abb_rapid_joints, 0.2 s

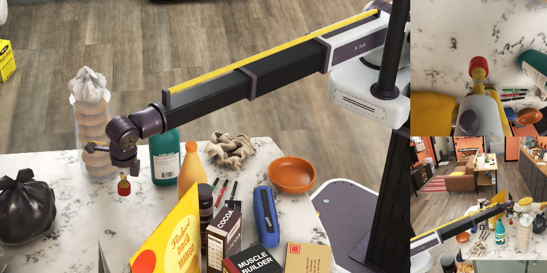R joints -77 93 255 262 -7 -93 -137, 289 968 125, 11 -2 -99, 55 -83 8, 0. Torso joints 684. Camera -714 1815 1349, 50 -59 -63, -77 -64 -1
MoveAbsJ [-77.4,93.0,254.7,262.4,-6.6,-92.6,-136.6], vmax, fine, tool0;
g_MoveTo 0.0;
Set_torso [684.0];

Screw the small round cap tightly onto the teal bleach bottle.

MoveAbsJ [-76.7,96.2,256.9,264.5,-3.4,-96.1,-137.9], vmax, fine, tool0;
